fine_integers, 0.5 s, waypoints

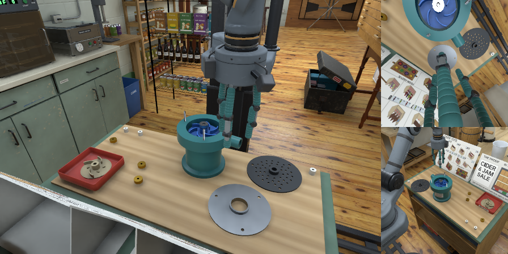R 618 166 1032, -1 0 -100, -100 7 1, 61. Base. Camera 1078 255 1334, -78 -34 -52, -38 92 -2
61794,16598,103240,21297,-22925,-80,6139,0,0,0

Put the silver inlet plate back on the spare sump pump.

65128,20303,93096,30391,-8239,-27,6141,8,-2,0
